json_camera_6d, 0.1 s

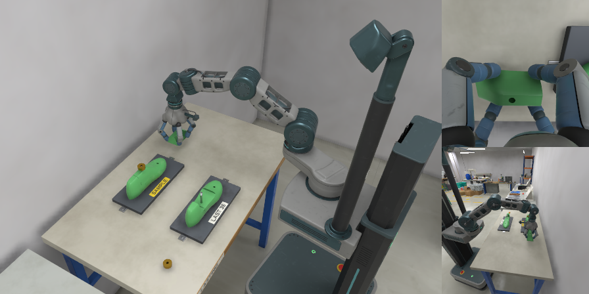R -187 -47 1699, -3 75 66, -95 18 -24, 65, tips 0 -43 156, 40 0 157, 0 41 157, -45 0 157. Base. Camera 1149, 2 -75 -66
{"arm": {"position": [-0.187, -0.047, 1.699], "rotation": [0.298, 0.634, -0.714, -0.954, 0.177, -0.241], "gripper": 0.065, "thumb": [0.000, -0.043, 0.156], "index": [0.040, 0.000, 0.157], "middle": [0.000, 0.041, 0.157], "ring": [-0.045, 0.000, 0.157]}, "base": [0.000, 0.000, 0.000]}

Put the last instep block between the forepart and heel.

{"arm": {"position": [-0.169, -0.027, 1.642], "rotation": [0.299, 0.630, -0.717, -0.954, 0.181, -0.239], "gripper": 0.051, "thumb": [0.000, -0.024, 0.150], "index": [0.010, 0.000, 0.144], "middle": [0.000, 0.011, 0.144], "ring": [-0.015, 0.000, 0.146]}, "base": [0.000, 0.000, 0.000]}
